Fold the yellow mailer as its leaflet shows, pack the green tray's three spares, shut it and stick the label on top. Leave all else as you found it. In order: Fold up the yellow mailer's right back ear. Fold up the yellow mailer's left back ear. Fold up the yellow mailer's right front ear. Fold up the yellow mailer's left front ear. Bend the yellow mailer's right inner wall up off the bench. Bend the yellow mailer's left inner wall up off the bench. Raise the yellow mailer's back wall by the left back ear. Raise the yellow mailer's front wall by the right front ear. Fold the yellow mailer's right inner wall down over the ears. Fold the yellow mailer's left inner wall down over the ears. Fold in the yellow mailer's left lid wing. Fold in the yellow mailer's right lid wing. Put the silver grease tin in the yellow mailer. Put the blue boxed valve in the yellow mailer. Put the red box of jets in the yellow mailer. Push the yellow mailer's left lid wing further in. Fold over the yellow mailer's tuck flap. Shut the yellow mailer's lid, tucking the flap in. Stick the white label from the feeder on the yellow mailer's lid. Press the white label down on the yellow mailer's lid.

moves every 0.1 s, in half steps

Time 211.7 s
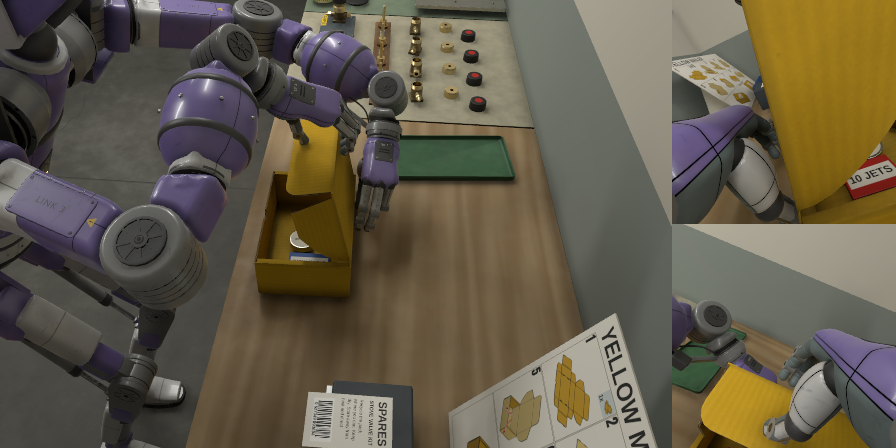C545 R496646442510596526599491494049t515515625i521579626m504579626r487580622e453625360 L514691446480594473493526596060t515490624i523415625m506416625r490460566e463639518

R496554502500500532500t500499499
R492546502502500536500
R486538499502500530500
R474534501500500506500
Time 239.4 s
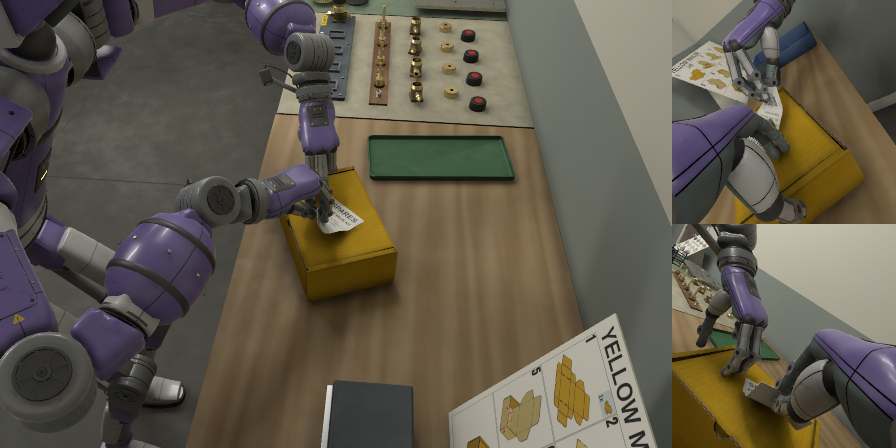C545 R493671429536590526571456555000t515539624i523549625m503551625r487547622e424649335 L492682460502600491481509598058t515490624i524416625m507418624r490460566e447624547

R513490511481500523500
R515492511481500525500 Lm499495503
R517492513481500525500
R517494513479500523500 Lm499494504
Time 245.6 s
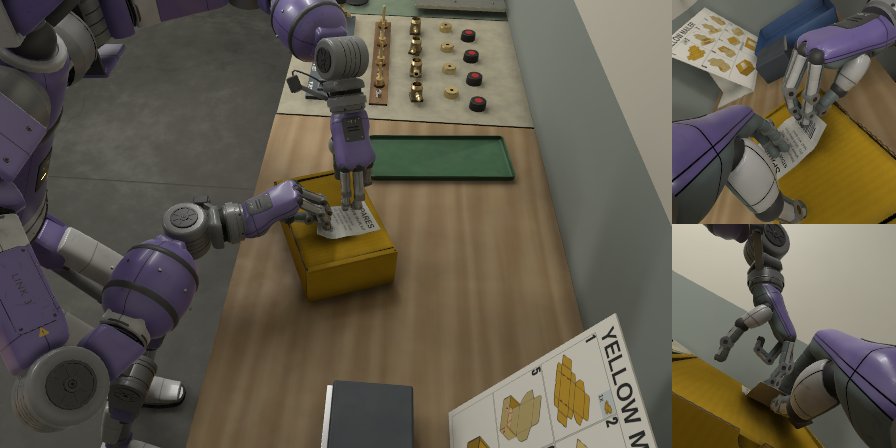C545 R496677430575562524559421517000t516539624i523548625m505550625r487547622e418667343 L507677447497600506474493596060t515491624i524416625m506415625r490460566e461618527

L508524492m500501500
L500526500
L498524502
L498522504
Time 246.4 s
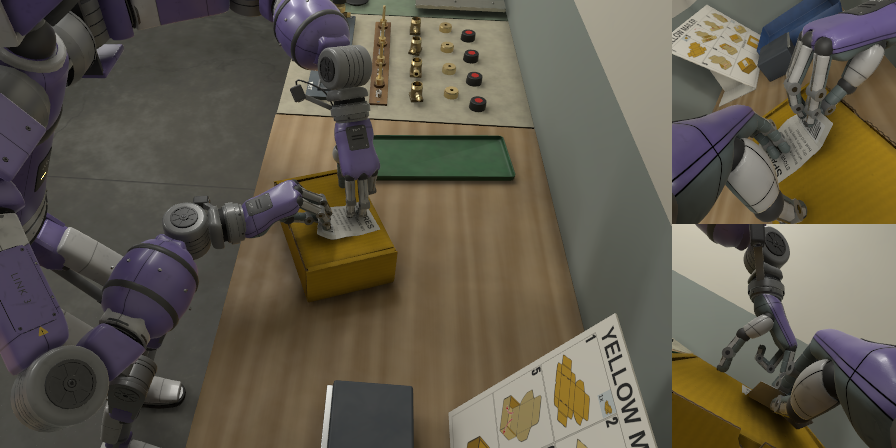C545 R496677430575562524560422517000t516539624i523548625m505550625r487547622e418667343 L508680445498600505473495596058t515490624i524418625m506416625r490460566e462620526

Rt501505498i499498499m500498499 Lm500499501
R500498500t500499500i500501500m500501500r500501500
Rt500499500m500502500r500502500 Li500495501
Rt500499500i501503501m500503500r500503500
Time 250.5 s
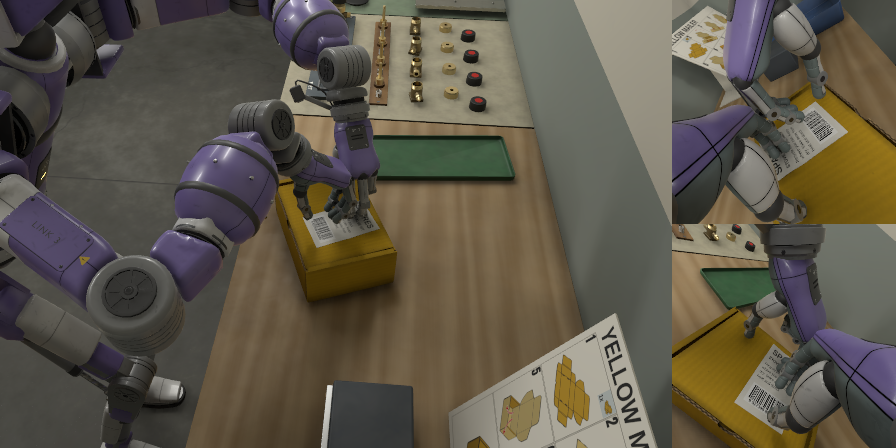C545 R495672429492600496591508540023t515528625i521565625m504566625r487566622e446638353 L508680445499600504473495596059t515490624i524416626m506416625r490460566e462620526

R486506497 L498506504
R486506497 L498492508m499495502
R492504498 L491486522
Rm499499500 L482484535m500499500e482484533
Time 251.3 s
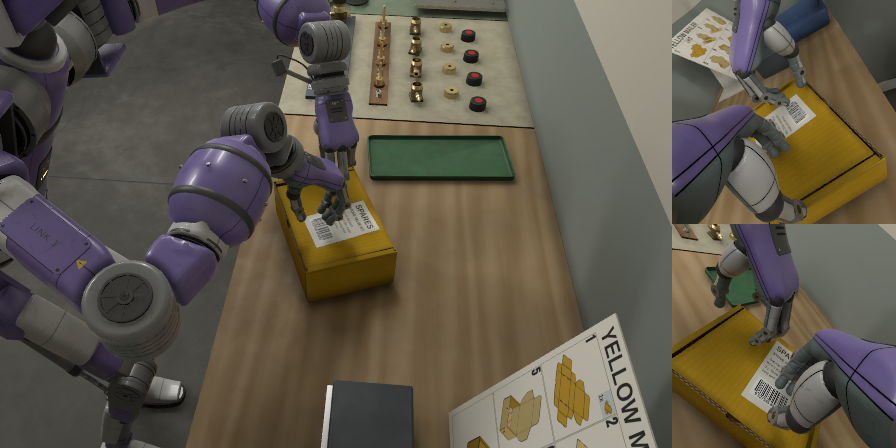C545 R493673428492600496591509540023t515528625i521565625m504566625r487566622e445638352 L498676460498600506473494596060t515490624i524416625m506415625r490460566e453617540

R524504507 L455512510
R547504515498500504500e522490529 L468516496
R565508520498500506500 L482522495
R573510524498500506500 L494524498
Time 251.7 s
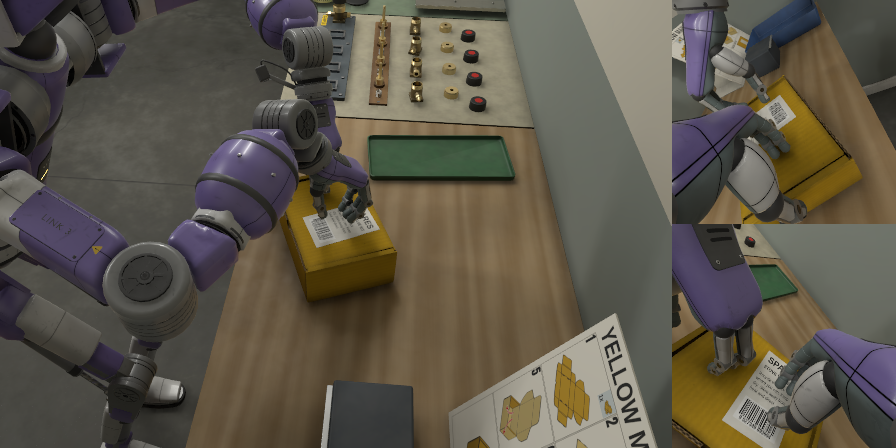C545 R503674432488599495591513540023t515528625i521565625m504566625r487566622e450637358 L492680460498600506473494596060t515490624i524416625m506416625r490460566e451618543

R557516519 L498522500
R539522512498500502500 L500520502
R522526505 L500522502m500498501
R508524500 L500520502502500502500
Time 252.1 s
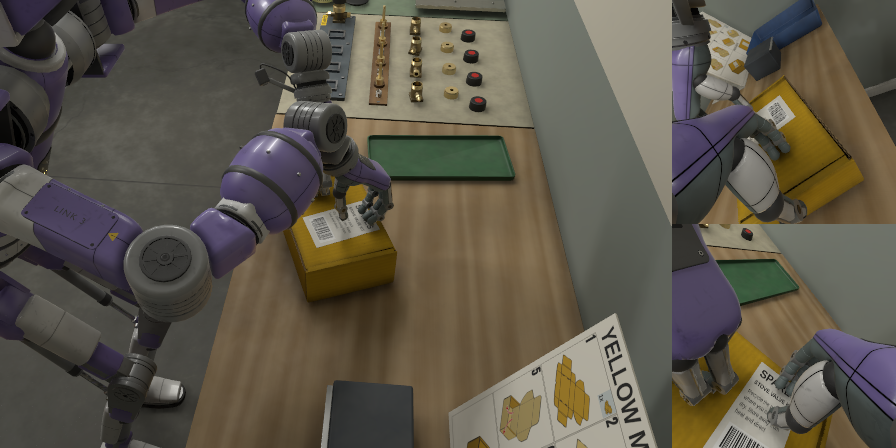C545 R510679434486599494590515540023t515528625i521565625m504566625r487566622e453638365 L492681459499600504473496596058t515490624i524417625m506418624r490460566e450619543

R498520498 Li499498500
R490512495 Lm500496502
R478510493 Lm500495502
R469512488 Li500497500
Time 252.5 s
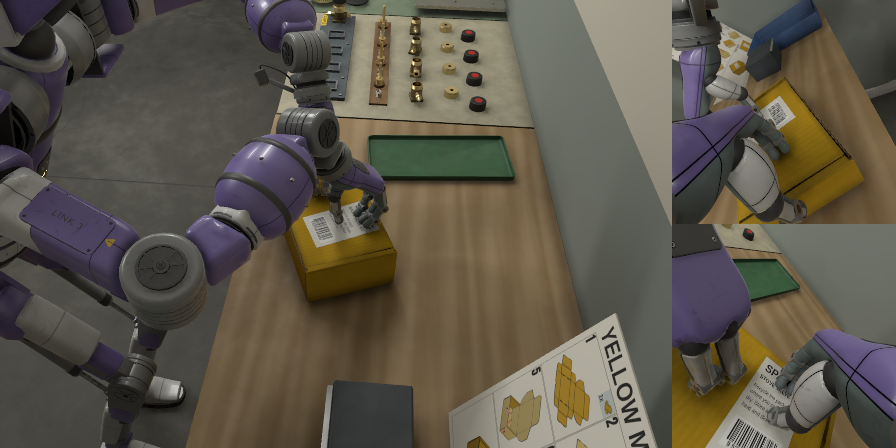C545 R507680433488599494591513540023t515528625i521565625m504566625r487566622e452639363 L492681459500600503473497596058t515490624i524417625m506418624r490460566e450620544

R465512486 Li500497501m500494503
R463512486
R463512486 Li500496501m500493503
R461516488i500493499e485502475 L502520504
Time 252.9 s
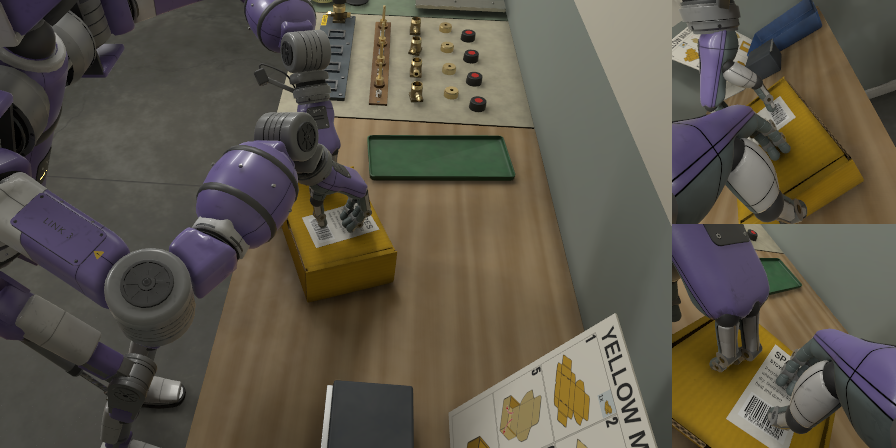C545 R500680431489599495591512540024t515528625i521568626m504566625r487566622e449641358 L492681459500600503473497596058t515490624i524417626m506418625r490460566e450620544

R461516486i499494500e485500475 Lm500492502
R463514486i499496500
R463512486 Li499495500m500492503
R461514486
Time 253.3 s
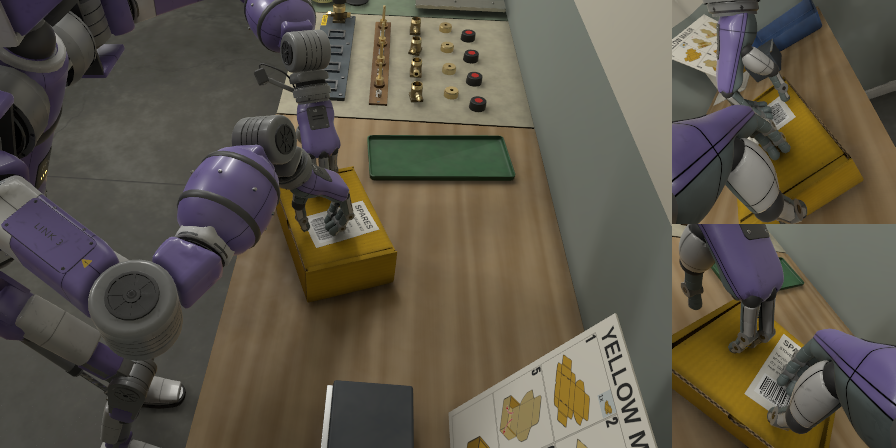C545 R494680429489599495591512540026t515528625i520571627m504566625r487566622e446640353 L492681459500600503473497596058t515490624i524417626m506417625r490460566e450620544

R461518486i501491498 Lm500491503
R465518486i501489498
R480514491498500504500i501495499 Lm500490502
Li500498499
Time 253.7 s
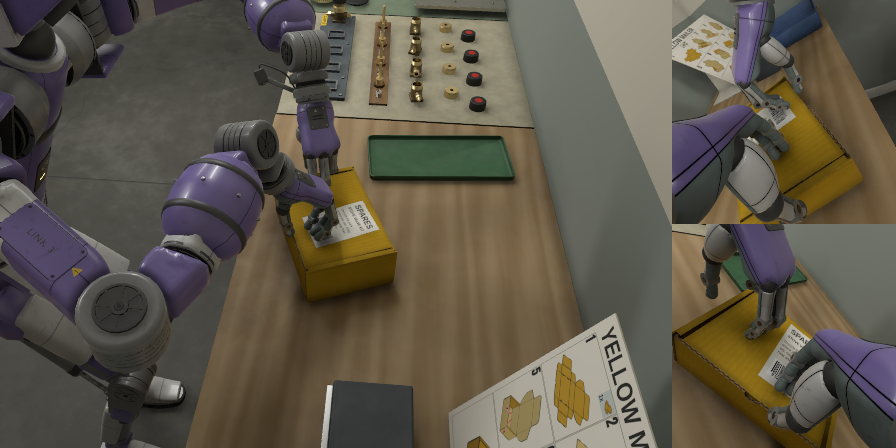C545 R488681427489599495591512540020t515528625i521561625m504565624r487566622e443641350 L492681459500600503473497596060t515490624i523414626m506417625r490460566e450620544

Ri501500500 Lm500489502
Ri500503500 Li501499499
Li501501500
Ri499504501m500501502 Li501503500m499488503
R500504498t500498500i500507501m500504502r500503500 L500516502
R500486498t500492500i500515501m500511502r500508500 L500496502
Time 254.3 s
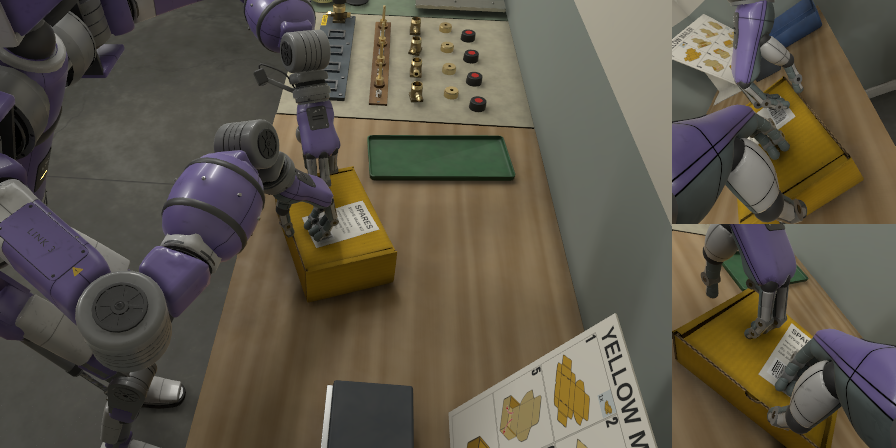C545 R487681427488599494591513540021t515528625i521563625m504565625r487566622e443641350 L492681460500600503473497596059t515490624i524415625m506417625r490460566e450620544

R500464494t500492500i500517501m501514502r500509500 L500474504m500488503e502478496
R501442476i500509500m500508500r500506500 L489450517
R499436452i500501500m500501499 L474436539m500506499
R500436426i500497500e465460450 L457436562m500509498
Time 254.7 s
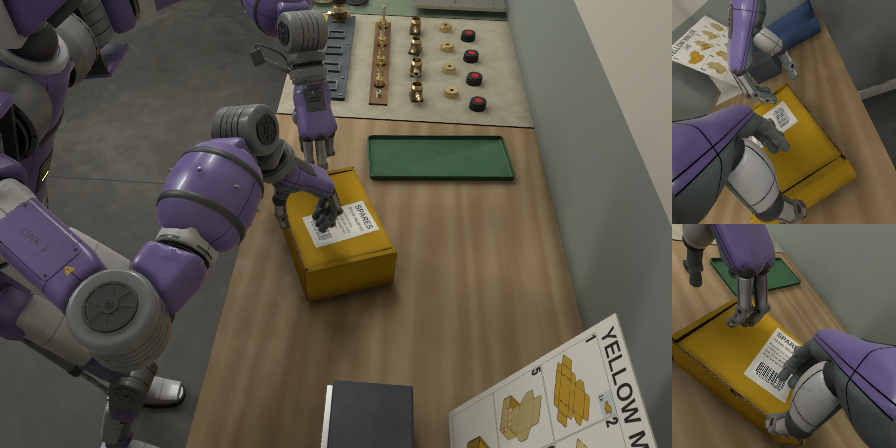C545 R488670421487599494591514540042t515520625i521577625m504576626r487575622e442636347 L489671464499600505473495596064t515490624i524415625m506406627r490460566e446615548

R501446410e449464439 L448446575m500509498
R501448400e443468441 L446446581
R499452404 L446450579
R500458418 L452458567
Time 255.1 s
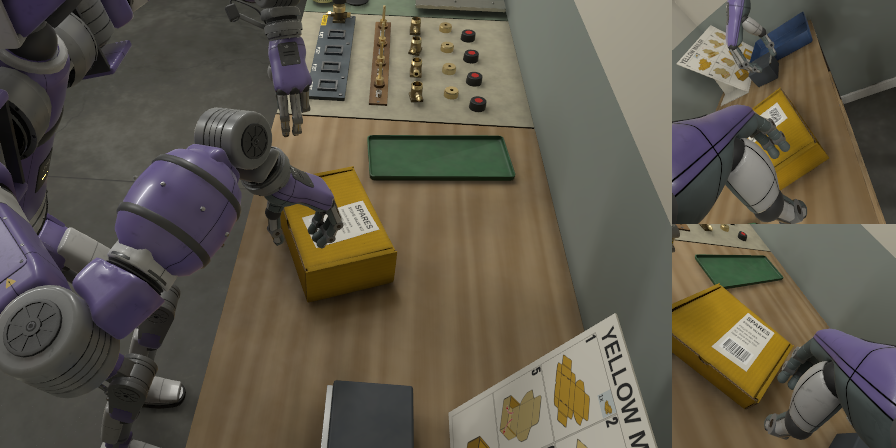C545 R488659401487599494591514540040t515520625i521575625m504575625r487575622e431629334 L478660481499600505473495596060t515491624i524415625m506415625r490460566e429614561

R501468438 L463468552
R502484466 L480482529
R501496488
hold
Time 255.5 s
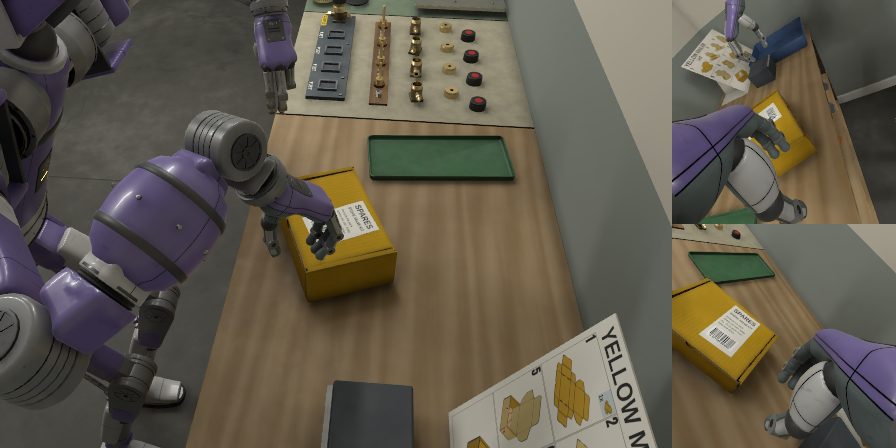C545 R488654393487599494591514540040t515520625i521575625m504575625r487575622e426627331 L472655488498600505473495596060t515491624i524415625m506415625r490460566e422615564

L502502500
hold
hold
R500500502
R498500502
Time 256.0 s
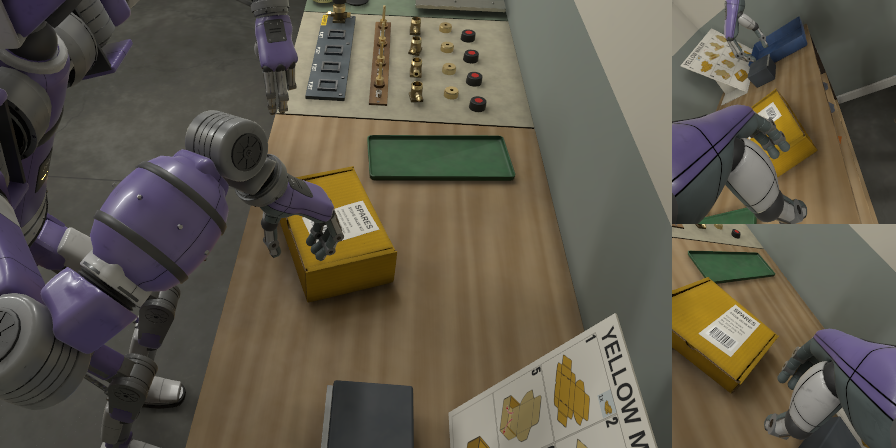C545 R488654393487599494591514540040t515520625i521575625m504575625r487575622e426627331 L473655488498600505473494596060t515491624i524415625m506415625r490460566e422615564

hold
hold
hold
hold
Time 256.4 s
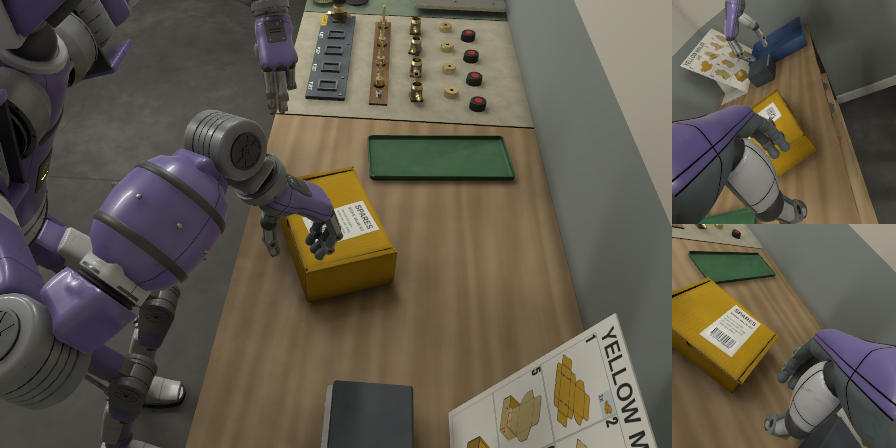C545 R487654393487599494591514540040t515520625i521575625m504575625r487575622e426627331 L473655488498600505473494596060t515491624i524415625m506415625r490460566e422615564

hold
hold
hold
hold
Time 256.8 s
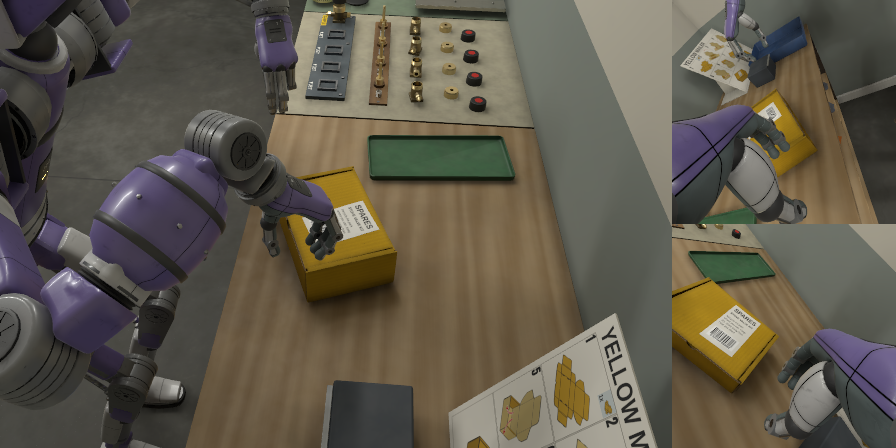C545 R487654393487599494591514540040t515520625i521575625m504575625r487575622e426627331 L473655488498600505473494596060t515491624i524415625m506415625r490460566e422615564

done
